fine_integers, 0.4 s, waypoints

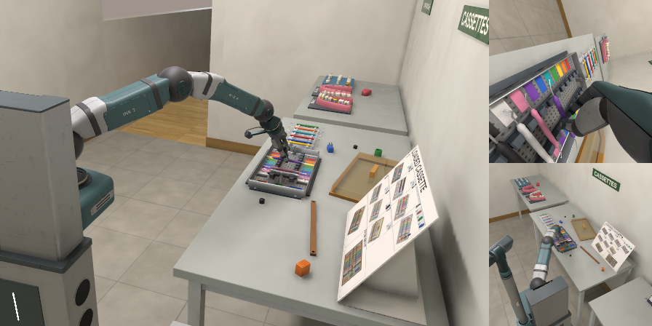R 651 -519 56, -12 -47 -87, 99 -8 -9, 0, tips 16 36 124, 16 56 126, 6 45 62. Base. Camera -771 -611 656, 90 16 -41, 20 -98 7
65071,-51891,5617,20392,19216,-6121,0,1561,3637,12431,1586,5632,12634,646,4504,6226,0,0,0

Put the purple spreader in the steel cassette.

64850,-52123,2968,20408,19127,-6100,0,1622,4452,12173,1760,4804,12279,645,4509,6220,-17,0,-3
